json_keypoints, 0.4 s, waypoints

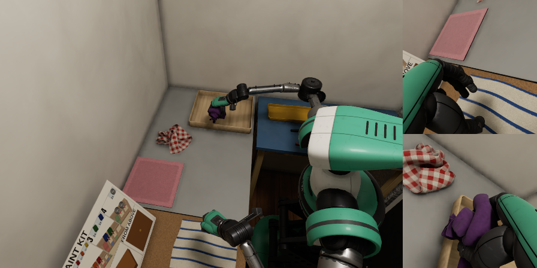R 540 -433 919, 10 -2 -99, 99 -14 10, 11, tips 17 34 122, 22 68 123, 7 53 128, -10 43 56, -22 42 51. L 439 195 948, 0 -1 -100, -77 64 -1, 36, tips 15 -21 124, 24 -73 125, 6 -73 125, -10 -40 66, -21 -39 59. Base. Camera 415 575 1861, 14 -67 -73, -98 -20 0
{"right": {"points": [527.6, -431.0, 1037.9, 524.4, -430.7, 917.0, 555.0, -435.0, 920.1], "thumb": [17.4, 34.1, 122.4], "index": [22.3, 67.5, 123.4], "middle": [6.8, 52.9, 127.8], "ring": [-10.1, 43.2, 56.1], "little": [-22.0, 41.7, 51.0]}, "left": {"points": [439.0, 196.4, 1068.5, 417.6, 213.0, 948.2, 460.7, 177.0, 948.7], "thumb": [14.9, -21.5, 124.4], "index": [23.7, -72.7, 125.3], "middle": [6.1, -72.7, 125.2], "ring": [-9.8, -40.2, 66.0], "little": [-20.9, -39.4, 59.3]}, "base": [0.0, 0.0, 0.000]}

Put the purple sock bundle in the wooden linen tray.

{"right": {"points": [571.0, -585.1, 1032.1, 576.2, -587.7, 911.8, 595.4, -592.7, 914.5], "thumb": [18.7, 60.6, 110.4], "index": [22.3, 66.7, 123.2], "middle": [3.8, 30.2, 114.4], "ring": [-10.2, 43.1, 55.8], "little": [-21.6, 41.7, 50.9]}, "left": {"points": [439.0, 196.4, 1068.4, 417.6, 213.0, 948.2, 460.6, 177.0, 948.7], "thumb": [14.9, -21.7, 124.4], "index": [23.6, -72.6, 125.3], "middle": [6.1, -73.4, 125.2], "ring": [-9.9, -40.5, 66.6], "little": [-20.6, -39.4, 59.4]}, "base": [0.2, 0.0, 0.000]}
